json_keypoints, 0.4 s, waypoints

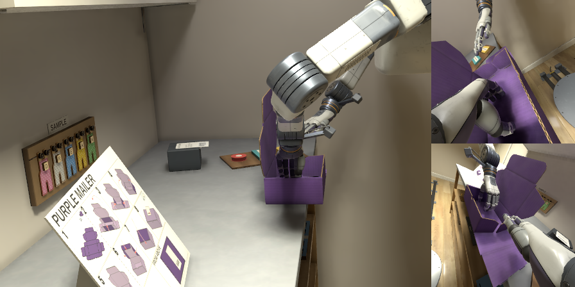R 301 -233 861, 5 29 -95, 70 67 24, 29, tips 55 104 74, 26 143 97, 4 153 102, -17 145 98, -40 123 85. L 354 23 829, 0 0 -100, -11 99 0, 62, tips 15 -8 124, 21 -85 125, 4 -85 126, -13 -86 122, -28 -88 109. Base. Camera 248 1558 1335, 21 -95 -23, -98 -19 -8
{"right": {"points": [294.4, -268.6, 975.8, 283.3, -250.1, 855.2, 317.7, -216.9, 867.2], "thumb": [55.5, 103.9, 74.5], "index": [26.3, 143.3, 96.9], "middle": [4.3, 153.1, 102.2], "ring": [-17.5, 145.1, 97.5], "little": [-40.2, 122.9, 85.2]}, "left": {"points": [353.8, 23.2, 948.8, 349.3, 63.8, 828.8, 358.2, -17.8, 828.9], "thumb": [14.9, -8.2, 124.5], "index": [21.0, -85.2, 125.3], "middle": [4.1, -85.5, 125.6], "ring": [-12.6, -85.6, 121.5], "little": [-27.5, -88.0, 109.3]}, "base": [0.0, 0.0, 0.000]}

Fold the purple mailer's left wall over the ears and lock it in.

{"right": {"points": [304.1, -266.3, 977.6, 285.9, -257.0, 856.8, 322.4, -223.9, 864.1], "thumb": [55.4, 103.9, 74.4], "index": [26.3, 143.2, 96.9], "little": [-40.2, 122.4, 85.2]}, "left": {"points": [353.1, 23.0, 938.3, 348.8, 63.9, 818.3, 357.6, -17.9, 818.3], "thumb": [14.7, -8.0, 124.4], "index": [21.0, -85.4, 125.3], "middle": [4.1, -85.6, 125.6], "ring": [-12.6, -85.8, 121.5], "little": [-27.5, -87.4, 109.4]}}
